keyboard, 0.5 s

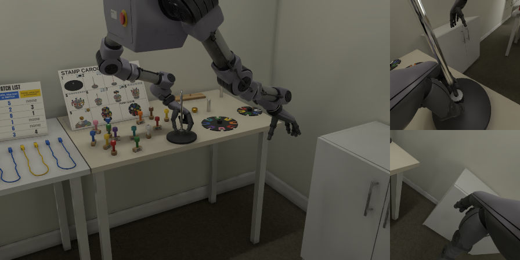R 370 718 1572, 0 100 0, 87 0 49, 96, tips 15 -12 123, 26 105 124, 5 106 125, -16 106 122, -40 102 103. L -55 767 1725, -1 94 -35, -100 -2 -3, 33, tips 15 -23 124, 23 -71 126, 5 -71 125, -11 -40 66, -27 -37 59. Base. Camera 1608, 0 41 91, 100 -1 0

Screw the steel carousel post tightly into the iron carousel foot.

L> a1 r1 q39 x1
